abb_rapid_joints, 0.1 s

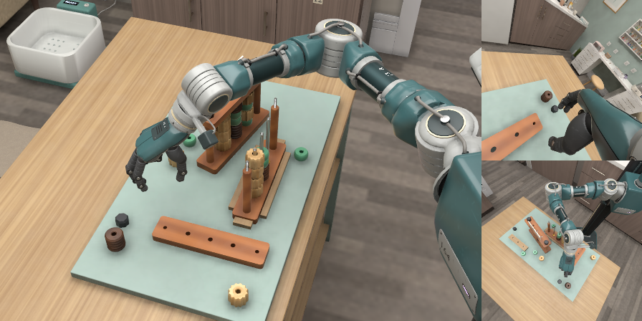R joints 71 77 -63 107 71 -66 29, 543 -343 157, -1 1 -100, 100 3 -1, 57, tips 15 11 125, 24 82 126, 6 83 125, -10 40 66, -22 39 59. Torso joints 629. Base. Camera 553 494 1064, -14 -68 -72, -98 20 0
MoveAbsJ [70.9,76.9,-63.5,106.8,71.0,-66.2,29.4], vmax, fine, tool0;
g_MoveTo 57.3;
Set_thumb [15.0,10.6,124.6];
Set_index [23.7,82.4,125.7];
Set_middle [6.0,83.2,125.3];
Set_ring [-10.2,40.2,66.1];
Set_little [-21.8,39.5,59.2];
Set_torso [628.6];
Set_base [0.0,0.0,0.0];

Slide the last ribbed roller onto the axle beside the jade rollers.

MoveAbsJ [73.0,69.3,-68.2,99.3,67.3,-63.9,29.9], vmax, fine, tool0;
g_MoveTo 56.9;
Set_thumb [15.1,11.0,124.5];
Set_index [23.7,82.6,125.7];
Set_middle [6.0,83.3,125.3];
Set_ring [-10.2,40.2,66.2];
Set_little [-21.8,39.6,59.2];
Set_torso [626.7];
Set_base [-0.1,-0.2,0.0];
